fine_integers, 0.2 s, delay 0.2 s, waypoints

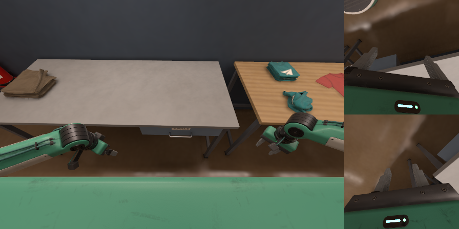R 351 -440 951, -1 -1 -100, 70 71 -1, 50. L 357 323 944, 20 0 -98, 45 89 10, 110. Base. Head 0 54. Camera 126 0 1540, 58 0 -81, 0 -100 0
35133,-43985,95060,-11933,-29021,112,5035,35655,32323,94387,6950,28625,772,11000,0,0,0,1,9482

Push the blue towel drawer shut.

35136,-43988,95060,-11932,-29022,109,5035,35575,33817,94930,6342,29099,443,11000,-33,-66,1,5,9481
